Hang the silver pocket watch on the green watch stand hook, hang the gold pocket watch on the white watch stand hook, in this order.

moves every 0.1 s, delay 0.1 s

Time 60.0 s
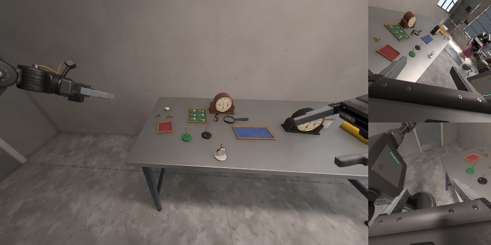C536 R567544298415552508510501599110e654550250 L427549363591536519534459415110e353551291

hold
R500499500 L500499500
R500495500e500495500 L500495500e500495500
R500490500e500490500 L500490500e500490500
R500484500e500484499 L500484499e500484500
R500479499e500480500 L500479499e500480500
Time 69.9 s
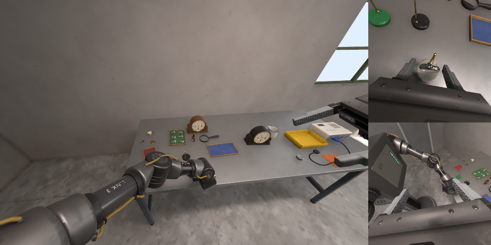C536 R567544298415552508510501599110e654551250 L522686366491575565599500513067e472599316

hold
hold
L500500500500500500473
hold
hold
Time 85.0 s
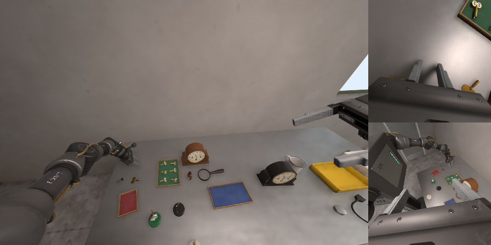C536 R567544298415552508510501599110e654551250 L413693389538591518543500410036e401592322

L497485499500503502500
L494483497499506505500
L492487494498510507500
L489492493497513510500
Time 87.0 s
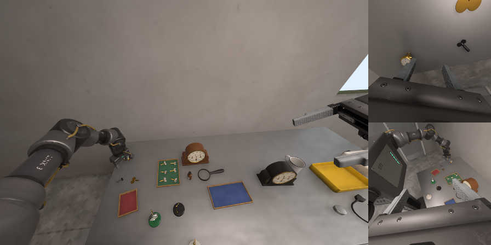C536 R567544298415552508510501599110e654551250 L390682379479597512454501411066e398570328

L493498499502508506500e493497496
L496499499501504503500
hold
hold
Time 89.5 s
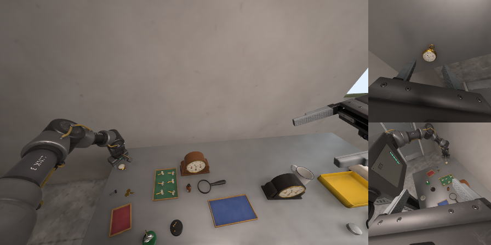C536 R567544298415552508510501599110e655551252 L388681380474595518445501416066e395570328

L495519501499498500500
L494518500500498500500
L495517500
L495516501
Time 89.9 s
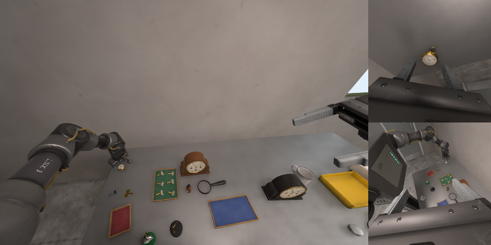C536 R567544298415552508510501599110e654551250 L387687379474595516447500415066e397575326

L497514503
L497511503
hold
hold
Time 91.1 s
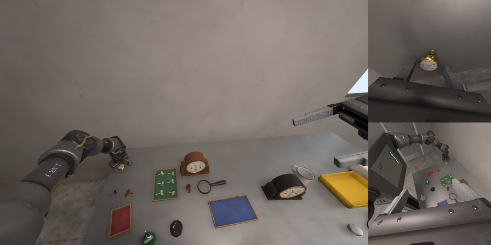C536 R567544298415552508510501599110e654551250 L385693380474595516447500415066e400582326

hold
hold
hold
L500497500
L500491500500500500493
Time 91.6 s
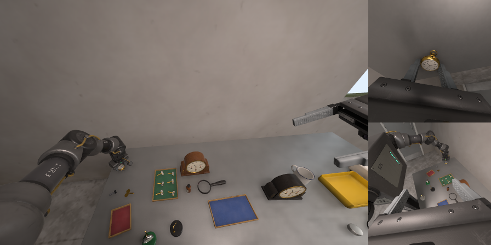C536 R567544298415552508510501599110e654551250 L385693380474595516447500415047e400581326

L500482500
L500472500
L500468500
L500469499
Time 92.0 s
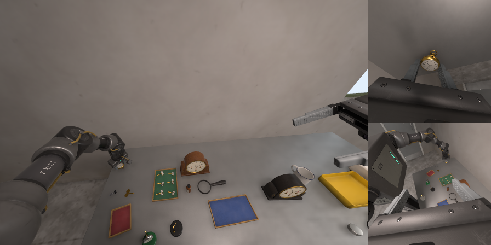C536 R567544298415552508510501599110e654551250 L385686380474595517447500415047e396572326

L500478499
hold
L500497500
hold
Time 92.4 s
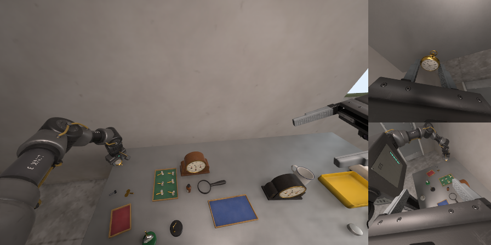C536 R567544298415552508510501599110e654551250 L385678380474595517447500415047e394568326

hold
L500499500
B496500499
B488500498
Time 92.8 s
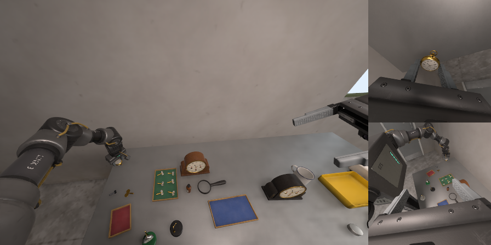C536 R567544298415552508510501599110e654551250 L385678380474595516447500415047e394568326

B479500496
B470500494
B461500491
B453500490
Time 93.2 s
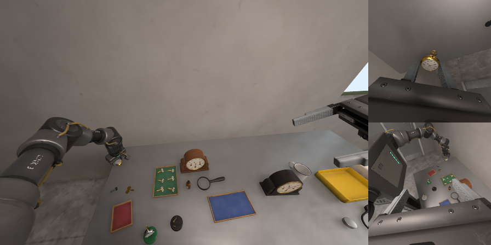C536 R567544298415552508510502599110e654551246 L385679380474595516447500415047e394567323

B446501488
B440501487
B436501486
B431501487
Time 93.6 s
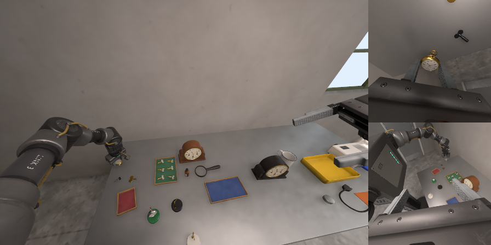C536 R567544298415552508510501599110e654551250 L385678380474595516447500415047e394568326

B429501486
B426501485
B426501485
B426501484
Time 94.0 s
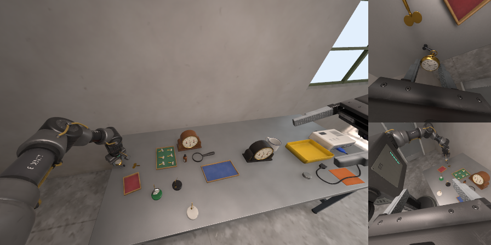C536 R567544298415552508510501599110e654551250 L385678380474595516447500415047e394568326

B428501485
B430501485
B435501487
B439501488
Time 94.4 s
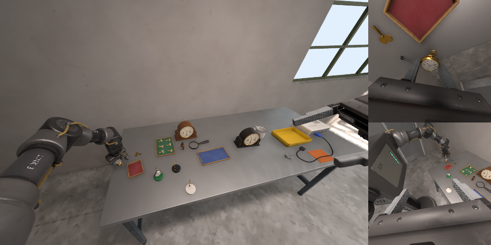C536 R567544298415552508510501599110e654551251 L385678380474595517447500415047e393568327

B445501489
B453500491
B460500493
B468500494
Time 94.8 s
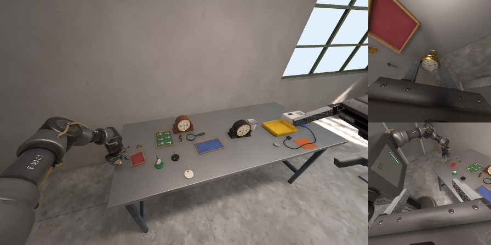C536 R567544298415552508510501599110e655551251 L385678381474595517447500415047e394568327

B478500494
B487500497
hold
hold
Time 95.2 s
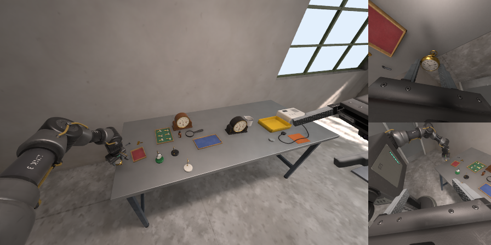C536 R567544298415552508510501599110e655551251 L385678381474595517447500415047e394568327

hold
hold
hold
hold
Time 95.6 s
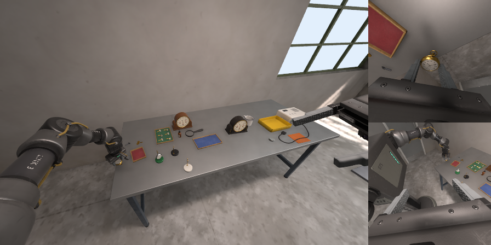C536 R567544298415552508510501599110e655551250 L385678380474595516447500415047e394567326

hold
hold
L508500498498496495500
L517500495497492490500
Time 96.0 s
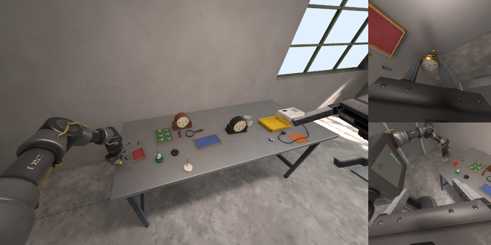C536 R567544298415552508510501599110e654551250 L385678380474595516447500415047e394568326

L528500491495486484500
L535500489494483481500
L539500489493482478500
L540500489493481477500
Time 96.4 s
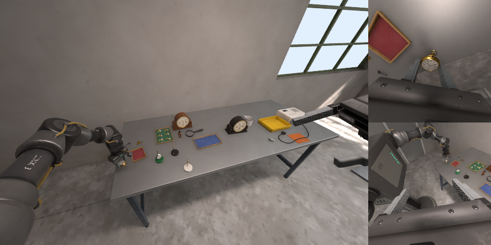C536 R567544298415552508510501599110e654551250 L396678377493600507464504407047e392569326

L540500489493480477500
L542499490494479479500
L545499491496477482500
L548499493499475486500
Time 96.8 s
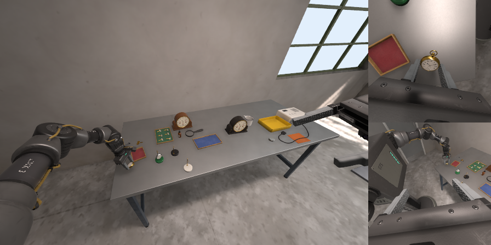C536 R567544298415552508510501599110e655551250 L410678373518598500488502401047e389571323

L552499494501473489500
L554498494502471491500
L555498495503470492500
L553498495503470493500
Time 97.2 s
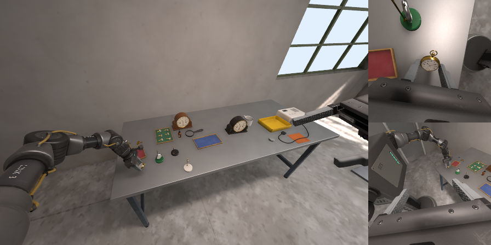C536 R567544298415552508510501599110e654551250 L429678371532594509523501403047e384576319

L552499496502470494500
L552499496501470495500
L553500495500470497500
L552499495500470499500
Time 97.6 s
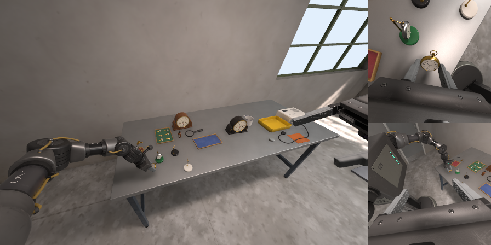C536 R567544298415552508510501599110e655551250 L450678369532591525560500420047e386582318

L552499495499470501500
L551500495499470501500
L553500495499469501500
L551499495499469501500e567512515
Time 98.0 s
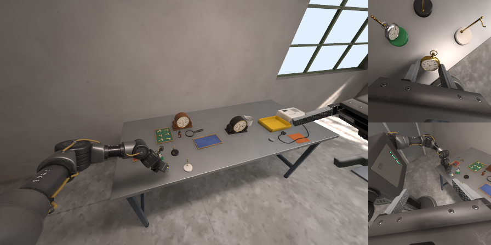C536 R567544298415552508510501599110e654551250 L472678367519592535589500454047e407591325

L550499495499470501500
L547499497500471501500
L545500498501471501500
L544499500502471501500
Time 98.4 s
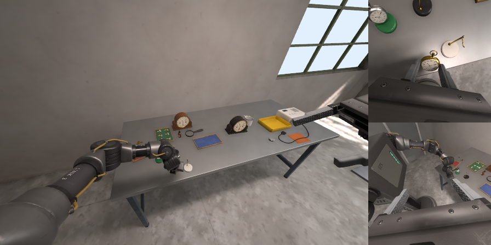C536 R567544298415552508510501599110e654551250 L491677365503592539600500492047e434595327

L541499500502474501500
L537499499502478501500
L528500499501484500500
L519500499501491500500
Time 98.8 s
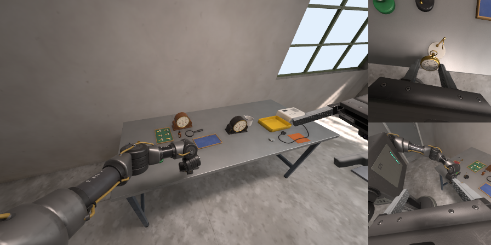C536 R567544298415552508510501599110e654551250 L506677365489591540597501525047e458596323

L508500500500496500500
hold
hold
hold
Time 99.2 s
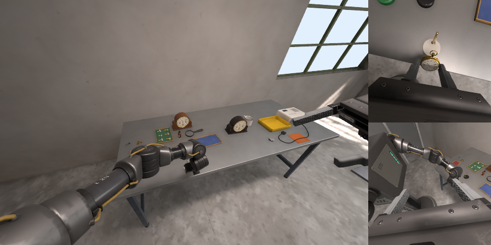C536 R567544298415552508510501599110e654551250 L510677365487591539595501530047e462595322

hold
L499502504
L498505508
L497507510
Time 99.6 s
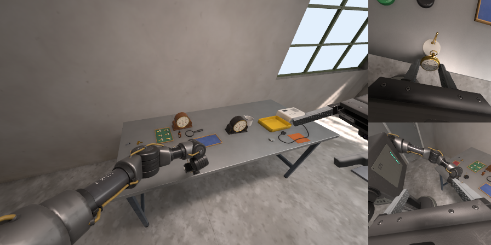C536 R567544298415552508510501599110e654551250 L510678365487591539595501530047e462595322

L497507510
L497506508501500500500
L498505506502501500500
L498504504503500501500
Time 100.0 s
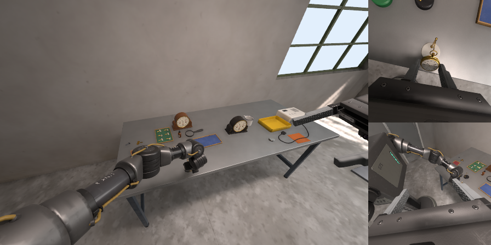C536 R567544298415552508510501599110e654551250 L509680369487591539595501530047e463595322

L498504504505500501500
L498504505508500502500
L498505505511500503500
L498505506515500505500
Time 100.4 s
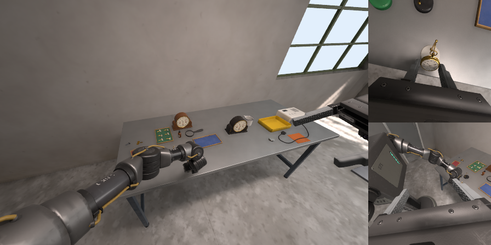C536 R567544298415552508510501599110e654551250 L508682371485587547595500530047e463597321

L498505506518500506500
L498504506520500506500
L498503507521500506500
L498503507521500507500
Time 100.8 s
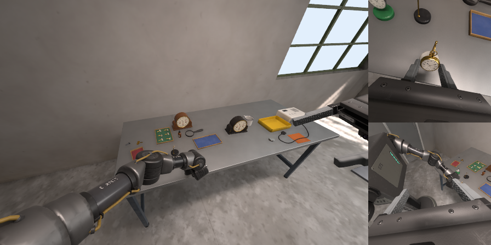C536 R567544298415552508510501599110e654551250 L507684374479575563595501530047e465600318

L498503507520500507500
L498501505517501506500
L499501504514501504500
hold
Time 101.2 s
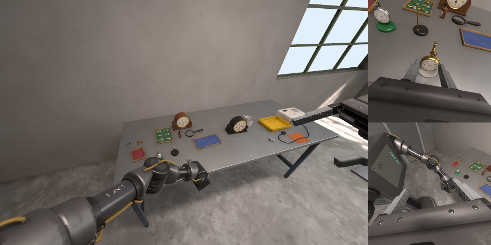C536 R567544298415552508510501599110e654551250 L506685376474554580595501530047e471605313

hold
L499500500500500500500
hold
hold
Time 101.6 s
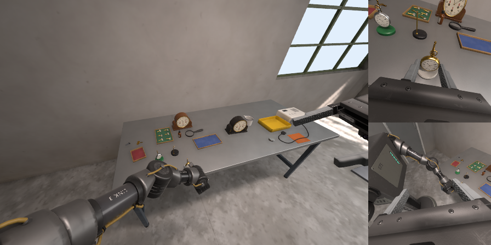C536 R567544298415552508510501599110e654551250 L506686377474548584595500530047e472606311

hold
hold
hold
hold
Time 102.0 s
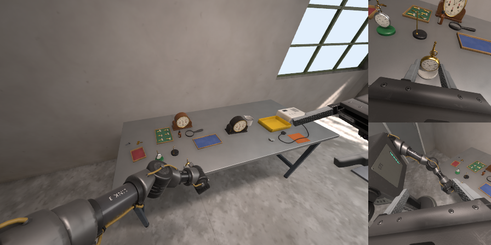C536 R567544298415552508510501599110e654551250 L506686377474548584595500530047e472606311

L500500500500500500517
hold
hold
hold
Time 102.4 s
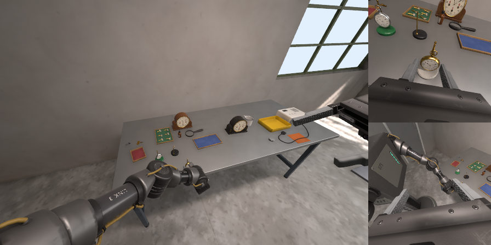C536 R567544298415552508510501599110e654551250 L506686377474548584595500530059e472606311

L500499499499500500500
L500498497496500499500
L501497494491500497500
L503495491486499495500
